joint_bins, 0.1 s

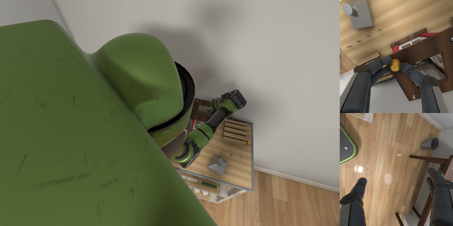R joints 21 -21 111 0 -105 0, 340 -317 110, 40 -15 -90, 85 -31 43, 126, tips 0 -75 146, 12 74 147, -12 74 147. L joints 21 15 89 -38 -100 -99, 504 447 210, 2 -4 -100, -35 94 -4, 19, tips 0 18 146, 12 -18 148, -12 -19 147. Torso joints 842. Base. Head 68 55. Camera 61 68 998, 22 54 -82, 93 -38 0

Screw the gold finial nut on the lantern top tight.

128 128 128 128 128 128 255 128 128 128 128 128 128 128 128 128 128 128 128 129 126 131 11 128 125 127 128 130 127 128 130 127 128 128 128 128 128 128
